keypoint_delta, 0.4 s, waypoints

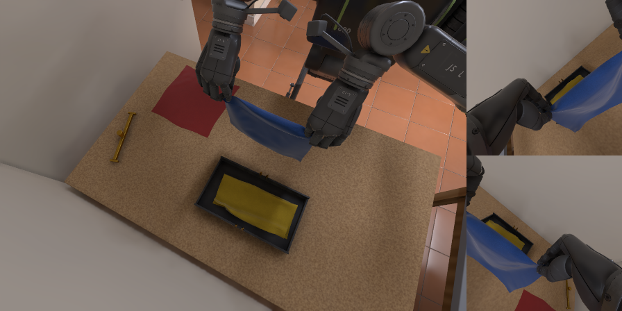R -28 426 313, -1 100 -2, -38 -2 -92, 0, tips 15 35 125, 21 48 125, 4 47 125, -13 47 122, -27 49 109. L 159 439 215, -1 100 -3, 54 3 84, 0, tips 15 -32 124, 20 -45 124, 4 -44 124, -13 -47 122, -28 -49 110. Base. Camera 759, -3 93 36, 100 3 0

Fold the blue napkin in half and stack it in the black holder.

R481494425487499467487493467t501518493i499493497m501497498r500501500l500500500 L484493426480499470480493470t501487496i501505498m501502500r500500500l500500500 B500500500
